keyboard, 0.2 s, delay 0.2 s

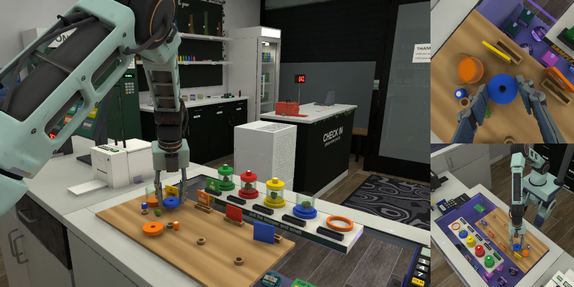R -134 372 804, -7 96 28, 97 0 24, 50. Base. Camera 420, 0 25 97, 100 1 0

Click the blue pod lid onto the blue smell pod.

> d38 r19 s7 e6 x9
